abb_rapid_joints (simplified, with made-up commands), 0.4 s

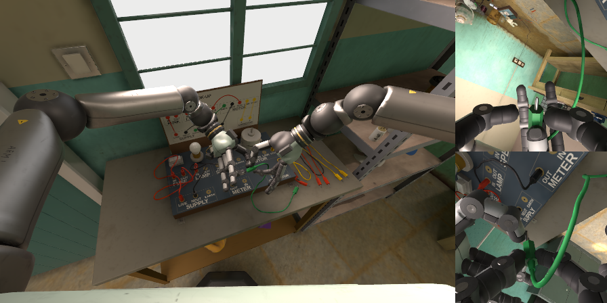R joints 97 59 -102 119 -46 27 -75, 446 -92 207, -11 70 -71, -62 -61 -50, 5, tips 0 -13 144, 23 79 145, 0 10 145, -23 78 145. L joints 89 21 -105 81 -46 61 -36, 444 -69 189, -64 -63 -45, 77 -54 -34, 22, tips 0 21 129, 23 -96 135, 0 -19 131, -23 -101 131. Torso joints 757. Base. Head -1 50. Camera 133 -3 659, 64 -1 -77, -2 -100 0
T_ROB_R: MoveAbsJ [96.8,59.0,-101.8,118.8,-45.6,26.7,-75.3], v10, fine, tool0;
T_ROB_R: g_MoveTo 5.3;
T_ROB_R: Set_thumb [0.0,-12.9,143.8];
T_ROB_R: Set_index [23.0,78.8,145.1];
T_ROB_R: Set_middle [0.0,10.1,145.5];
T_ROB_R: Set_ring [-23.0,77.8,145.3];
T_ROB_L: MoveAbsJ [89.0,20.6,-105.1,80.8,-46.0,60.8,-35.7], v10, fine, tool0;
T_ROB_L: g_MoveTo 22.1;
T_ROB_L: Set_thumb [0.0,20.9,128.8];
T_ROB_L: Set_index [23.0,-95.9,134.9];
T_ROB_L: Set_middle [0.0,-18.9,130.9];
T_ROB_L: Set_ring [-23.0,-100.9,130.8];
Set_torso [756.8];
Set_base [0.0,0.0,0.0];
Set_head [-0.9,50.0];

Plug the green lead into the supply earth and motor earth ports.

T_ROB_R: MoveAbsJ [98.1,52.5,-100.3,118.3,-48.0,23.6,-69.0], v80, fine, tool0;
T_ROB_R: g_MoveTo 0.0;
T_ROB_R: Set_thumb [0.0,13.5,129.3];
T_ROB_R: Set_index [23.0,78.4,145.3];
T_ROB_R: Set_middle [0.0,-27.1,120.0];
T_ROB_R: Set_ring [-23.0,77.4,145.5];
T_ROB_L: MoveAbsJ [91.4,29.7,-109.3,86.7,-47.6,63.0,-41.3], v200, fine, tool0;
T_ROB_L: g_MoveTo 22.3;
T_ROB_L: Set_thumb [0.0,21.2,128.8];
T_ROB_L: Set_index [23.0,-99.8,131.4];
T_ROB_L: Set_middle [0.0,-19.0,130.9];
T_ROB_L: Set_ring [-23.0,-103.0,128.7];
Set_base [0.1,0.0,0.0];
